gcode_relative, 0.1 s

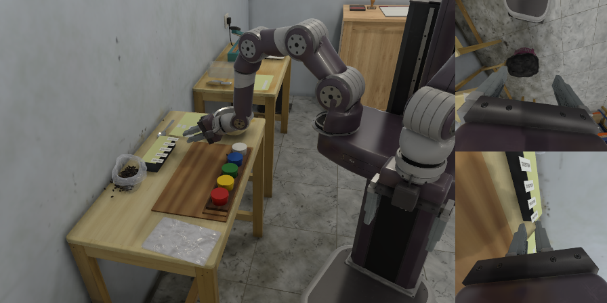R 147 -706 60, 38 -82 -42, 18 -38 91, 20. L 403 90 280, 0 0 -100, 0 100 0, 94. Base. Camera 934 162 755, -63 -55 -55, -63 77 -4

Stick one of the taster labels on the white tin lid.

T1 G91 G1 X4.3 Y-6.7 Z-3.4
